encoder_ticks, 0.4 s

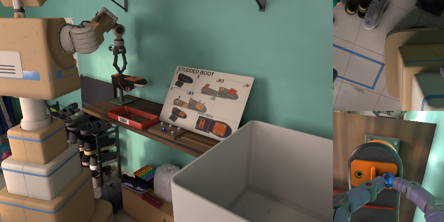R joints 109 -6 -137 35 -75 49 151, 529 -194 948, 0 0 -100, 93 -37 0, 6, tips 0 -11 146, 0 11 146. L joints 3 17 -35 120 35 -115 94, 272 219 726, 0 0 -100, 0 -100 0, 126, tips 0 75 146, 0 -74 147. Torso joints 462. Base. Camera -911 -860 1269, 91 24 -35, 26 -97 0
3291,1985,493,2444,1190,2608,3771,6,0,-11,146,0,11,146,2079,2236,1644,3408,2449,744,3115,126,0,75,146,0,-74,147,462,0,0,2048

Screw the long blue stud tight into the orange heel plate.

3292,1980,479,2442,1200,2622,3763,8,0,-14,146,0,14,146,2079,2236,1644,3407,2449,744,3114,126,0,75,146,0,-74,147,462,0,0,2048
